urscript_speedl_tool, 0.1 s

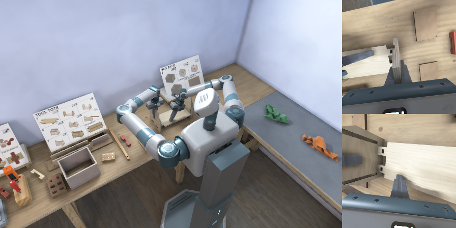R 37 1430 1342, -35 91 -23, 76 42 49, 0. L -91 1363 1316, 0 100 -1, -85 0 -53, 12. Base. Camera 2342, 2 71 70, 100 -3 0

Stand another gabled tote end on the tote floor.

speedl(in_tool([0.000, 0.000, 0.000, 0.00, 0.00, 0.00]), a=5) # right
rq_move(255) # right
speedl(in_tool([-0.011, -0.015, -0.001, 0.00, 0.00, 0.00]), a=5) # left
rq_move(255) # left
set_base([0.000, 0.000, 0.00])
